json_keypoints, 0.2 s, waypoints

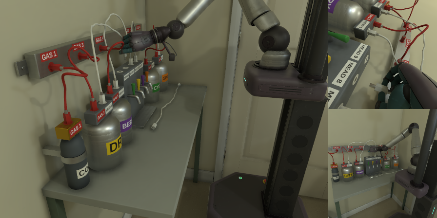R 661 144 305, 91 -16 -38, 19 98 5, 3, tips 17 34 106, 18 58 108, 6 45 63, -10 43 56, -22 41 51. Base. Camera 250 1084 508, 22 -88 -41, -97 -24 0
{"arm": {"points": [551.0, 163.7, 350.4, 658.3, 133.1, 304.7, 662.8, 155.7, 305.9], "thumb": [17.1, 33.7, 105.9], "index": [18.4, 58.0, 107.9], "middle": [6.5, 45.4, 62.9], "ring": [-9.6, 42.8, 56.3], "little": [-21.6, 41.4, 51.4]}, "base": [0.0, 0.0, 0.000]}

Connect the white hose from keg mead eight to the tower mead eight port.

{"arm": {"points": [549.5, 163.9, 323.5, 657.9, 134.6, 279.9, 661.9, 154.2, 281.5], "thumb": [19.8, 54.7, 94.4], "index": [23.3, 36.5, 92.7], "middle": [6.5, 45.5, 62.8], "ring": [-9.8, 43.1, 56.2], "little": [-21.2, 41.4, 51.4]}}
